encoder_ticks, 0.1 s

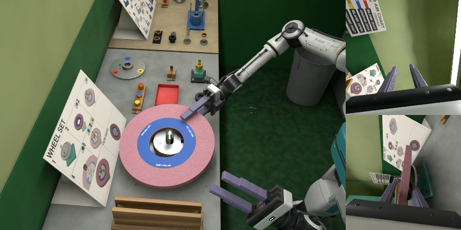R joints 76 61 -115 83 54 31 -66, 624 -256 121, 74 64 -18, -11 -15 -98, 46. L joints 50 61 -76 127 -63 -58 17, 549 183 362, 87 -23 43, -45 -4 89, 45. Torso joints 374. Base. Camera 662 674 1102, 1 -70 -71, -100 -2 1
2913,2744,743,2996,2665,2397,1292,46,2614,2745,1181,3489,1326,1391,2243,45,374,0,0,2048

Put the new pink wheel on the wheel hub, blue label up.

2913,2744,743,2996,2665,2397,1291,6,2614,2745,1181,3489,1326,1391,2243,45,374,0,0,2048
